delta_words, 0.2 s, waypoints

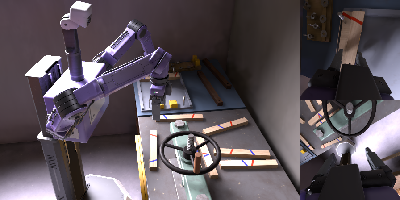R 24 737 1001, 0 100 0, -22 0 -98, 94. L 56 1136 1953, 31 90 30, 11 28 -96, 45. Base. Camera 1197, -1 57 82, 100 1 0

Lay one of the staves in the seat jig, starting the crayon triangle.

R right 0 tipaway 0 L up 32 near 8 cw 2 B500500500
